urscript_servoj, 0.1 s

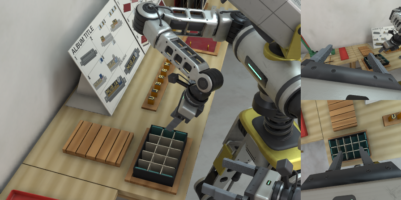R joints 99 16 -102 131 -103 100 149, 316 -73 175, 36 -25 -90, -56 -83 1, 50. L joints 6 29 47 132 -79 88 -40, 356 286 357, 67 -73 -14, -74 -62 -28, 110. Torso joints 450. Base. Camera 687 748 1051, -25 -71 -66, -95 31 4
servoj([1.7221, 0.2748, -1.7732, 2.2898, -1.7981, 1.7514, 2.5986]) # right
rq_move(138) # right
servoj([0.1071, 0.5076, 0.8276, 2.3103, -1.3702, 1.5365, -0.6961]) # left
rq_move(0) # left
set_torso([0.450])
set_base([0.000, 0.000, 0.0000])

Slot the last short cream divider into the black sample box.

halt
